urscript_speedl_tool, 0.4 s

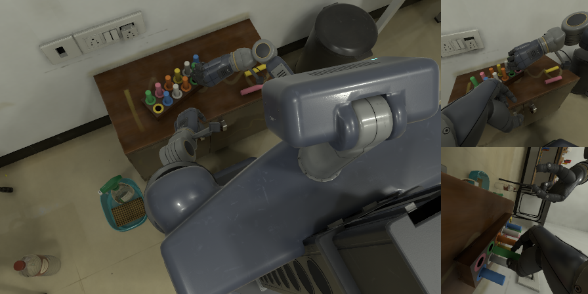R -40 985 593, -71 52 49, -57 0 -82, 6, tips 15 31 124, 16 61 126, 6 44 66, -10 42 59, -21 41 53. L -6 973 401, 46 87 18, 37 0 -93, 17, tips 15 -25 124, 15 -69 126, 6 -44 74, -10 -40 66, -22 -39 59. Base. Camera 1479, 4 95 32, 100 -4 0

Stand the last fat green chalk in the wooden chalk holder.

speedl(in_tool([0.005, 0.001, 0.006, 0.00, 0.00, 0.00]), a=5) # right
rq_move(255) # right
set_thumb([0.000, 0.000, 0.000]) # right
set_index([0.000, 0.000, 0.000]) # right
set_middle([0.000, 0.000, 0.000]) # right
set_ring([0.000, 0.000, 0.000]) # right
set_little([0.000, 0.000, 0.000]) # right
speedl(in_tool([0.000, 0.000, 0.000, 0.00, 0.00, 0.00]), a=5) # left
rq_move(212) # left
set_thumb([0.000, 0.000, 0.000]) # left
set_index([0.000, 0.000, 0.000]) # left
set_middle([0.000, 0.000, 0.000]) # left
set_ring([0.000, 0.000, 0.000]) # left
set_little([0.000, 0.000, 0.000]) # left
set_base([0.000, 0.000, 0.000])
